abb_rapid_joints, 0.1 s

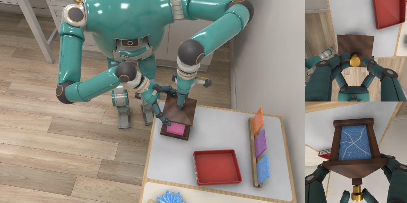R joints 91 32 -34 107 62 -80 -79, 534 101 905, 29 66 -69, -91 41 1, 110, tips 0 -65 145, 12 60 146, -12 63 147. L joints 143 60 -91 85 -65 94 30, 551 129 977, 0 0 -100, 91 -43 0, 28, tips 0 23 146, 12 -22 147, -12 -22 147. Torso joints 331. Base. Camera 1018 -67 1691, -55 11 -83, 17 98 1
T_ROB_R: MoveAbsJ [91.1,31.9,-33.9,107.1,62.4,-80.4,-79.2], vmax, fine, tool0;
T_ROB_R: g_MoveTo 109.8;
T_ROB_R: Set_thumb [0.0,-65.2,145.4];
T_ROB_R: Set_index [11.5,60.0,146.3];
T_ROB_R: Set_middle [-11.5,63.5,146.9];
T_ROB_L: MoveAbsJ [143.3,59.5,-91.1,85.4,-64.7,93.8,30.3], vmax, fine, tool0;
T_ROB_L: g_MoveTo 28.4;
T_ROB_L: Set_thumb [0.0,23.3,146.0];
T_ROB_L: Set_index [11.5,-22.2,147.2];
T_ROB_L: Set_middle [-11.5,-22.2,146.7];
Set_torso [330.6];
Set_base [0.0,0.0,0.0];

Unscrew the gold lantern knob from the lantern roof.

T_ROB_R: MoveAbsJ [91.0,31.9,-33.9,107.3,62.2,-80.2,-79.3], vmax, fine, tool0;
T_ROB_R: g_MoveTo 94.8;
T_ROB_R: Set_thumb [0.0,-31.2,147.3];
T_ROB_R: Set_index [11.5,37.5,148.7];
T_ROB_R: Set_middle [-11.5,34.1,148.8];
T_ROB_L: MoveAbsJ [141.0,59.4,-87.3,85.5,-66.6,95.6,0.8], vmax, fine, tool0;
T_ROB_L: g_MoveTo 28.2;
T_ROB_L: Set_thumb [0.0,22.7,145.9];
T_ROB_L: Set_index [11.5,-22.4,147.2];
T_ROB_L: Set_middle [-11.5,-21.7,146.5];
Set_base [0.2,0.0,0.0];
